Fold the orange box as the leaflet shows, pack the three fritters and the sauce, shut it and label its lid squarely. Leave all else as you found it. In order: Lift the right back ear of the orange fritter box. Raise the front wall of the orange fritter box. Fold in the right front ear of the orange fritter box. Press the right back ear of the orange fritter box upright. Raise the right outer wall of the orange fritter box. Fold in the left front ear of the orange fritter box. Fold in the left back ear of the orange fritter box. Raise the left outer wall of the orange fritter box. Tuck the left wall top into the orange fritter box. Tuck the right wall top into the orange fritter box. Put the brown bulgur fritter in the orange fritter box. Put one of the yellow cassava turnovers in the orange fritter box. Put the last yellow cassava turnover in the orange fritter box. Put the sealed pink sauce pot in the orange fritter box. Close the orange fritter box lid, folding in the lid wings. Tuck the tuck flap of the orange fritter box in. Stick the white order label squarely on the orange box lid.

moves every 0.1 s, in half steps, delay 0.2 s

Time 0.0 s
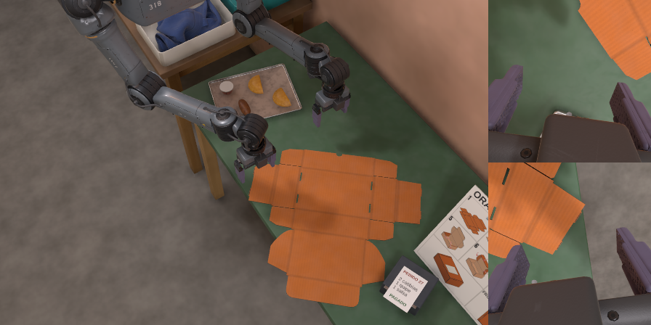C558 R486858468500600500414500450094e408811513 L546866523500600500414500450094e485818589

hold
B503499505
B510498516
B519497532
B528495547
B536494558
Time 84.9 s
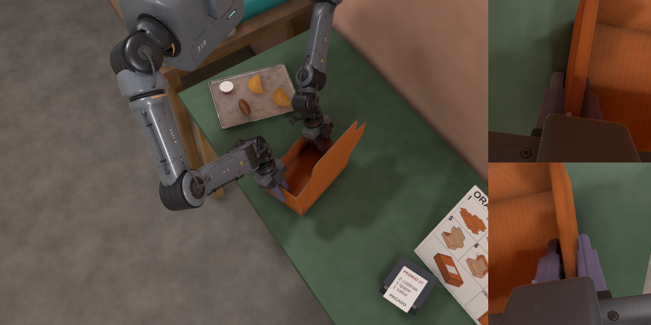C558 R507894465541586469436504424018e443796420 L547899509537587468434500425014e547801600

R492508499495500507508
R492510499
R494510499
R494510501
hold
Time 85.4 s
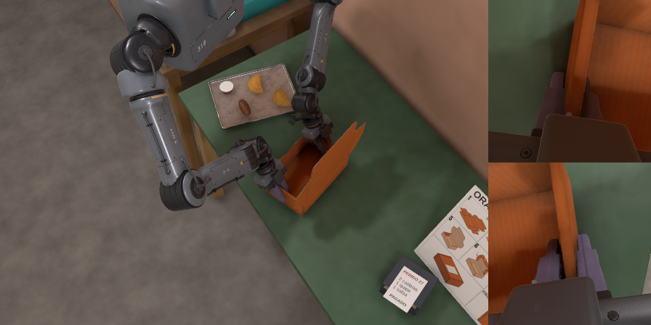C558 R507895465541586469436503423018e443797420 L547899509537587468434501425014e547801600

R494510501498500504508
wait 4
R494508501500500502490
R494506501
hold
R494504501
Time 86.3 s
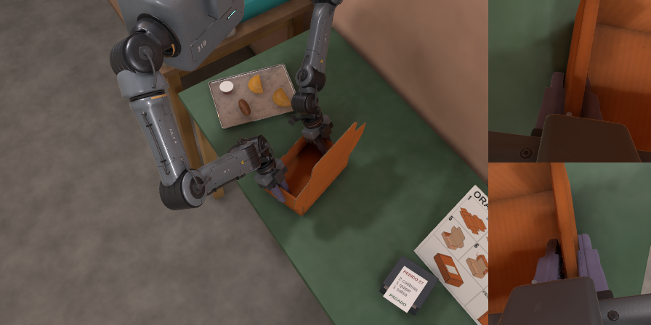C558 R507895465539586468435501424019e442798421 L547899509537587468434500425014e547801600

R494504501498500504491
hold
R496502502
R496500502e504502504
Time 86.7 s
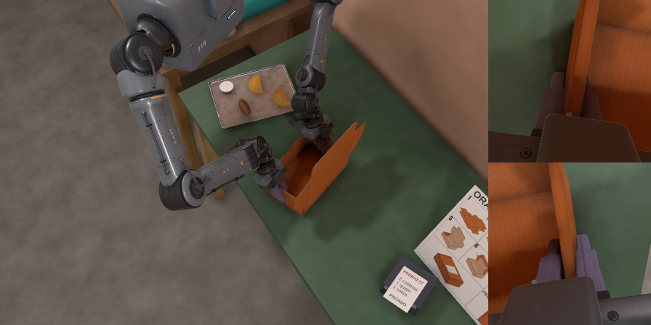C558 R507895465540586468435502424016e442797420 L547899509537587468434500425014e547801600

Re506500501
hold
R496502502498498502500
hold
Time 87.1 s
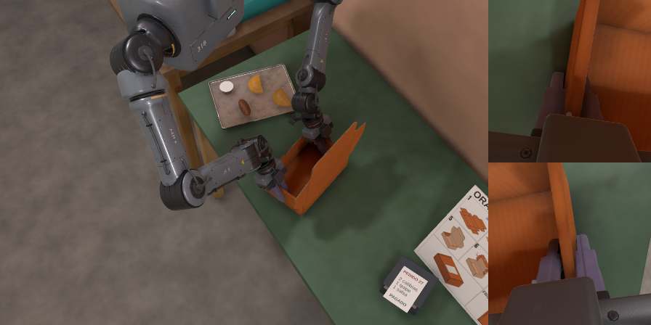C558 R507895465539586468435501424015e443797420 L547899509537587468434500425014e547801600

hold
R496504502498498502508
R498506502
R498508502
R498508502
hold
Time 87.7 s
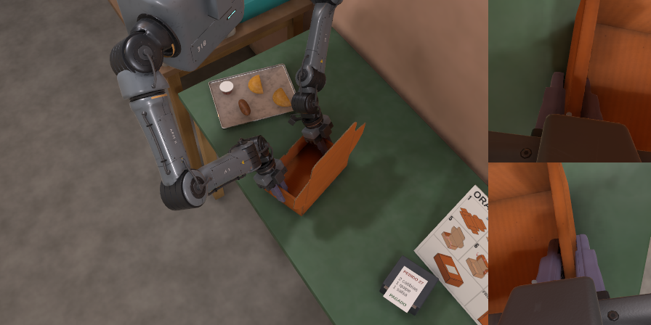C558 R507895465539586468435501424015e443797420 L546899509537587468434500425014e547801600

hold
hold
R498510502500498502508
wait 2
R498506502502500500490
R498504502
hold
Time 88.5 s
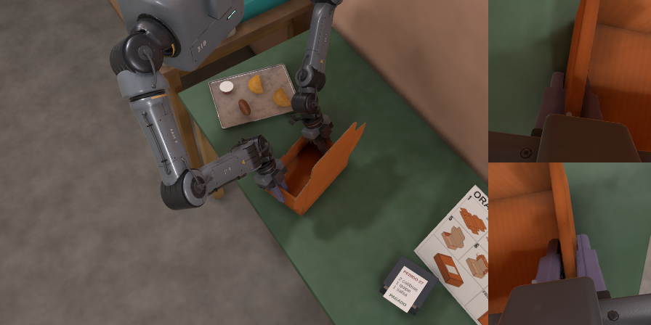C558 R507895464539586467435500424016e443797421 L547899509537587468434500425014e547802600

hold
R498502502
hold
R498500502
hold
R498500502
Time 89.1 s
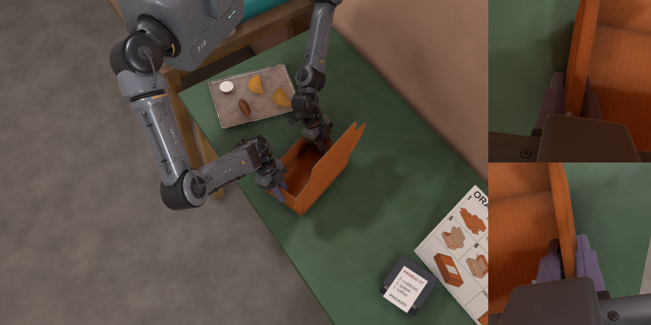C558 R507895464539586468435501424014e443797420 L547899509537587468434500425014e547802600

hold
R498500504
hold
hold
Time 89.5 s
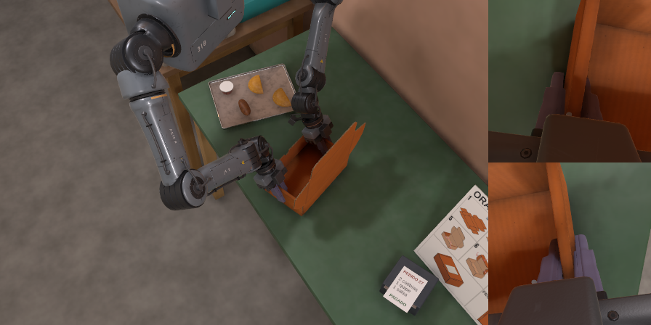C558 R507895464538586467435500424013e443797420 L547899509537587468434500425014e547802600

hold
R500504504502498500507
R500510504
R498516504
R498522504
R498526504
R498530504502496500507
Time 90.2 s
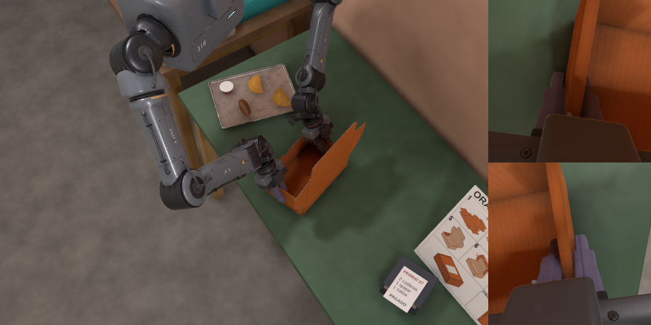C558 R507895464538586467435500424014e443798421 L547899509537587468434500425014e547801600

R499530506
R500528504
R500526504
R500528504
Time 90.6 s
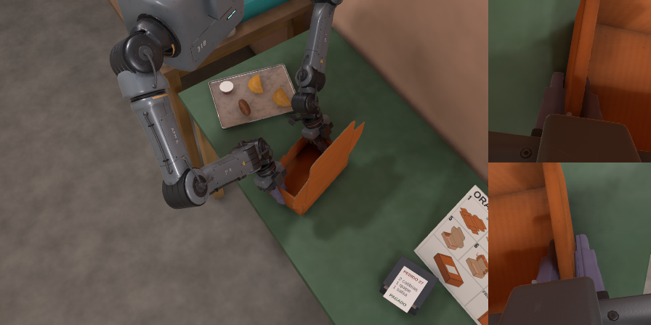C558 R507899464538586467435500424015e444799422 L547899509537587468434500425014e547801600

R500526504500498498500
hold
hold
R500510502498498496516 L498504498498500498516
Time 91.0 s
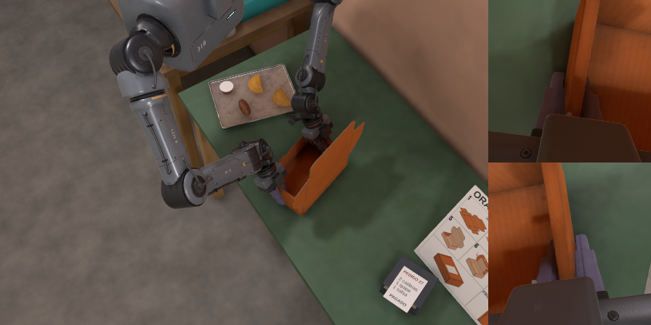C558 R506900464537587468435500424014e443799423 L547899509537587468434500425014e547801600

R500498502 L498500498
R502496502 L498498498
R502490502 L500490498
R500458502 L500452500
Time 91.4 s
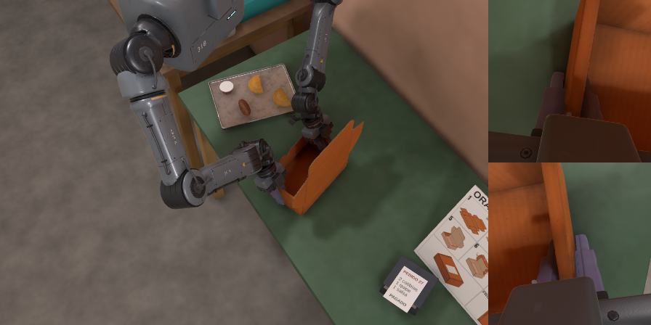C558 R506899465537587468435500424022e443799422 L546899509537587468434500425022e547802600

R502420500500500498500e471484477 L502408500e519468530
R502404498e456492481 L506394503e518464536
R499406494500498498530e446500486 L511402511e508470541
R496420478497492494500e464472468 L516432535502504502500e503470550
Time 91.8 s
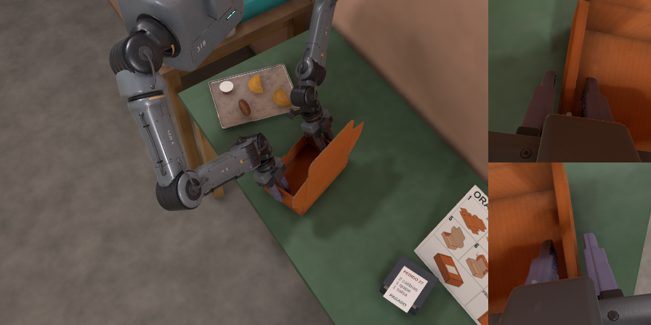C558 R506887465538587468435500424030e437797418 L546885509538587467434500425030e550796606

R494436464497484490500e496430444 L520462554507510505527e502462554
R496458460497480488500e523400435 L516484555507510505500
R494480458497480488500e539396446 L501498550506508503500
R488490459497480488500e532410460 L491506549504508504500
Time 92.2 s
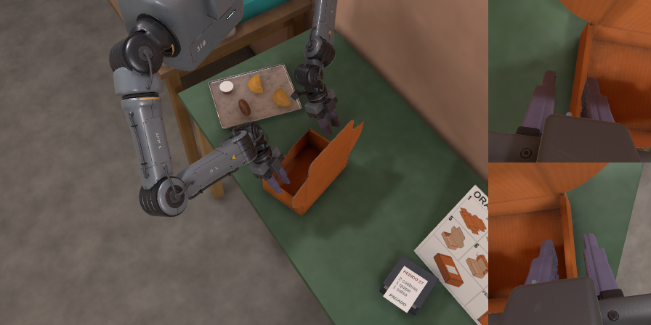C558 R506872461544585470441502420030e432790412 L549873516535588468431501427030e550791615

R488490459497480488500e515430472 L493504549504508504500
R488488447496474484500e483446476 L485504564507510505500
R487484431494466479500e431464475 L469506584509512505500
R489482419491460473500e391476479 L458508597509514507500
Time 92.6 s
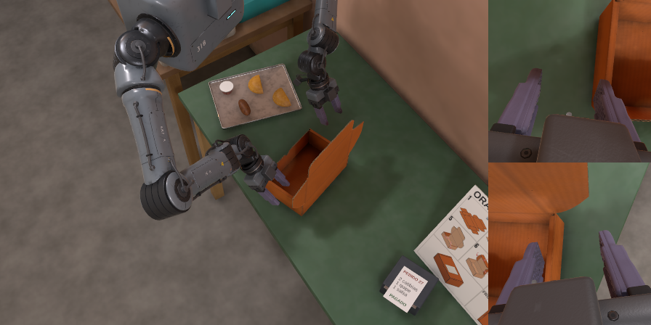C558 R504867451558578477457505410060e437767401 L548872529530590469426502432057e550782626

R497484414491458471500e382480488 L455506603511516507500
R511482416493456471500e399486498 L459504607511516507500
R524478425493456473500e432486501 L457506607509516507500
R531474447494462477500e462492502 L455506607509516507500
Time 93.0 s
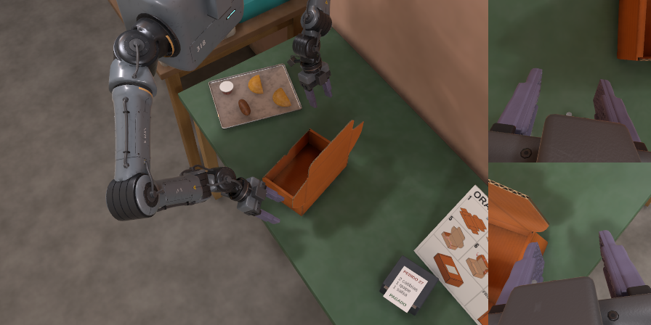C558 R503864433577564493487505401060e413763398 L539873551522594473419502442057e546768639

R534470474494470481500e482500502 L457504607511516507500
R527476493497480488500e492500501 L458510603511516507500
R512490499500492496500 L463524592511516507500
L473536565509514507500
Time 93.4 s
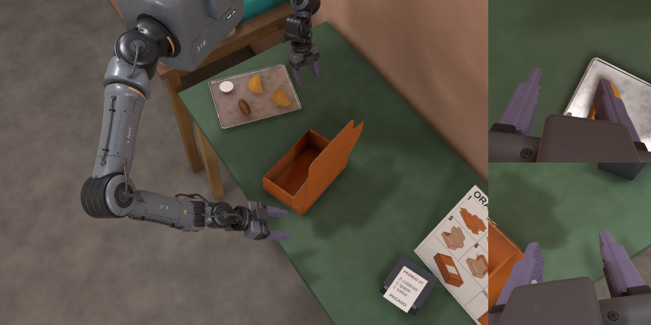C558 R508858423585551511512500401060e408762398 L531874572515596478413502451057e543758646

L485544532507512505500
R502500500 L495538509504508504500
L498518500
hold
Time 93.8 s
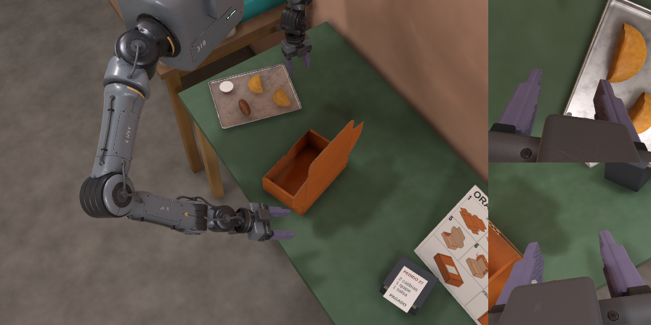C558 R510857423586550514516500401060e408761398 L525881587508598483408501461057e541756647

hold
hold
B499499500
B495494499
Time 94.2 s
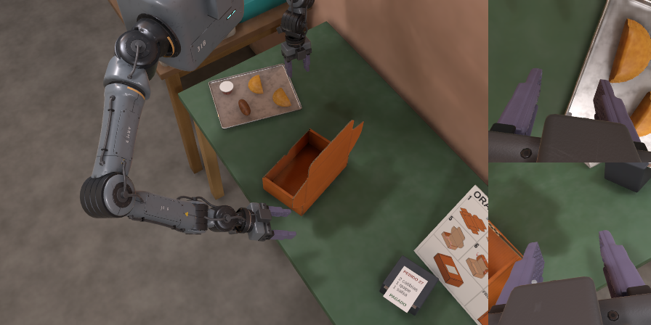C558 R510857423586550513516500401060e408762398 L524884587507598483408500462057e541758647

B489484498
B482473497
B475464496
L496502498 B469457495
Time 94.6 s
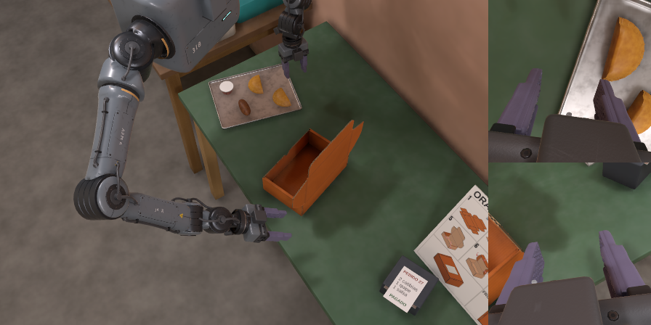C558 R505857421586550513515500401060e404762397 L520884585507598483407500462057e538757645

B466452494
B466450494
B467451494
B469456495
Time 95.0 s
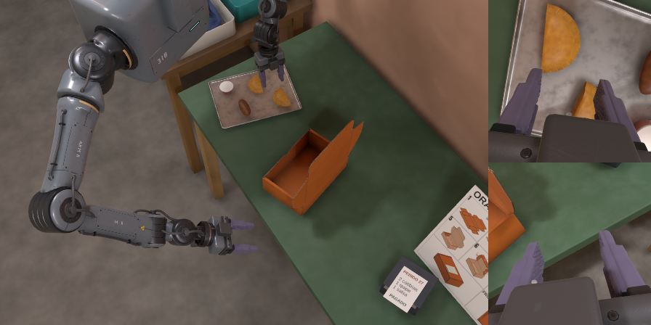C558 R480857412586550512514500401060e381762390 L498884575506598483407500464057e518757636

B473462495
B479470496
B486480498
B494491499
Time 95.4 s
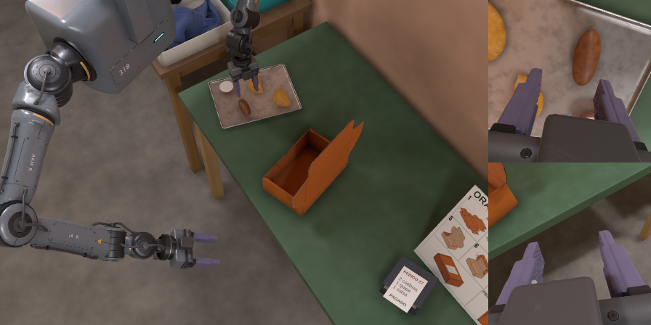C558 R454857402586550510512500401060e352762382 L474884566506598483406500465057e494758625

hold
hold
hold
hold
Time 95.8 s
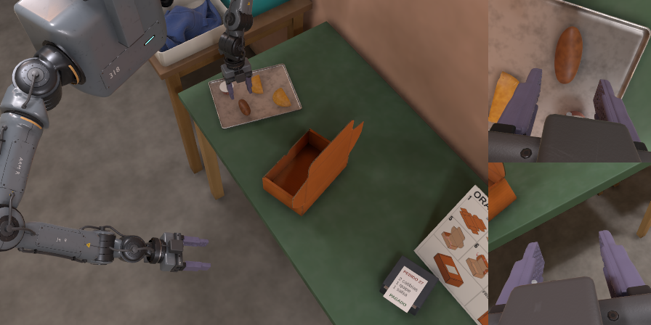C558 R452857401586550510512500401060e349762381 L473884565506598483406500466057e492758624

hold
hold
hold
L503524492500498500497
L508548485502496500500
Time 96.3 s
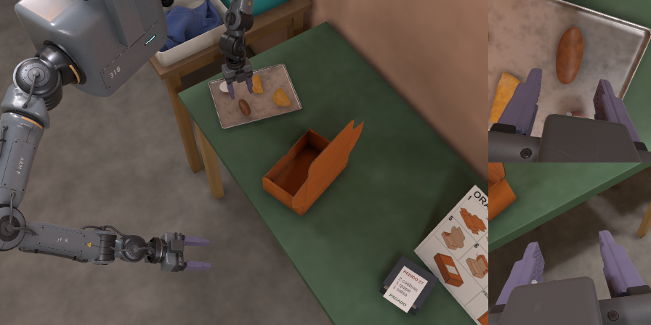C558 R452857401586550510512500401060e349762381 L473884565506598483406500466057e492758624

L507558481
L506556485
L505544491500500500497
L503532495
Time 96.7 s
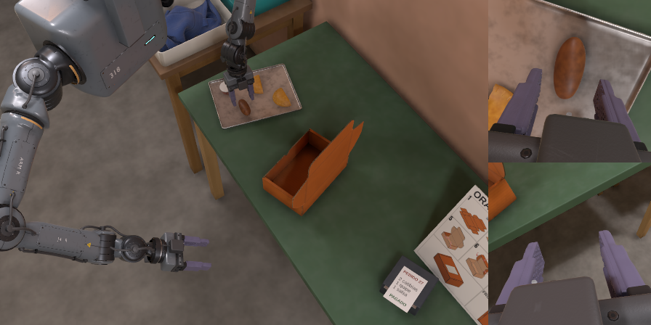C558 R452857401586550510512500401060e349762381 L474892562507598484407500464055e492766621

L502520498500500500497
L500512500
L500506500500500500497
hold
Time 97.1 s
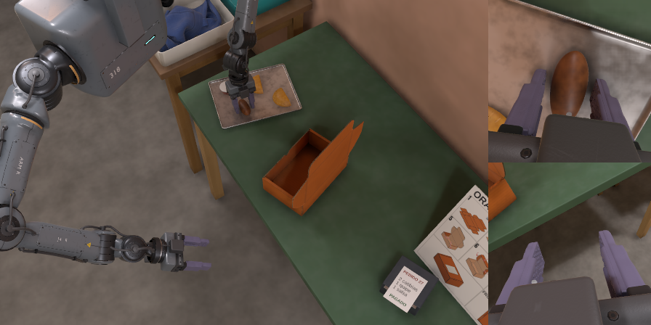C558 R452857401586550510512500401060e349762381 L475900560507598484407500464049e492773618

hold
L500500500500500500497
hold
L500500500500500500497
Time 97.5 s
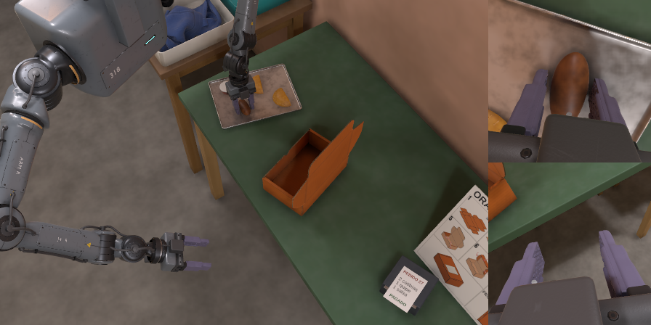C558 R452857401586550510512500401060e349762381 L475901560507598484407500464043e492773618

hold
L500500500500500500497
hold
L500500500500500500497
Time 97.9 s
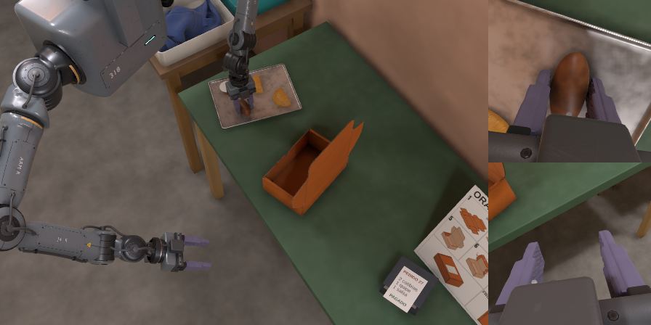C558 R452857401586550510512500401060e349762381 L475901560507598484407500464037e492773618

hold
L500496500
L500486500500500500497
L500470500
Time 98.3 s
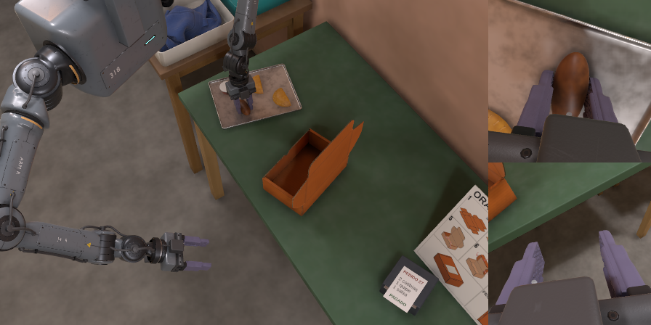C558 R452857401586550510512500401060e349762381 L475901560507598484407500464035e492773618

L500450500
L500430500500500500497
L500412502
L502408500
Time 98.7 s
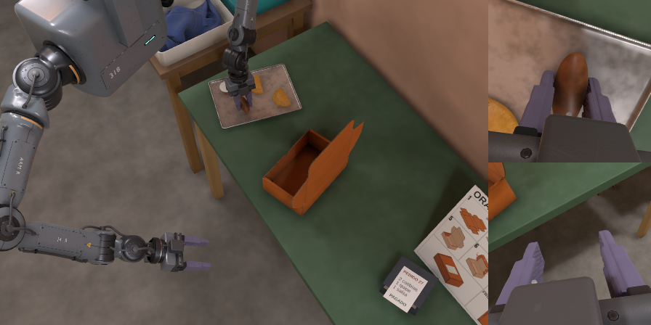C558 R452857401586550510512500401060e349762381 L474892560507598484407500464032e492765621

L500440500
hold
L500500498500500500497
L500500500500500500496
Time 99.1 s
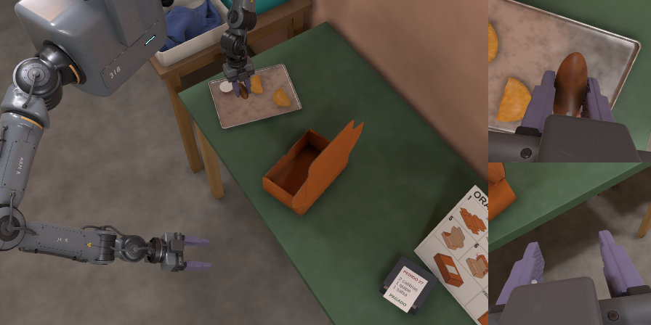C558 R452857401586550510512500401060e349762381 L475877561507598484407500464031e492754624

L508500497500498500508
L545498475499492504500
L586496451495484507508
L609494442495480507500
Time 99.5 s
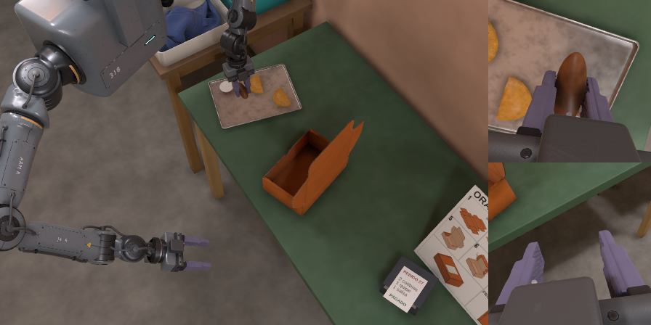C558 R452857401586550510512500401060e349762381 L476877560506599484407500463029e493755624

L607494442495480507500
L605494442495482507500
L605494442495482507500e528528459
L607494440497480507500
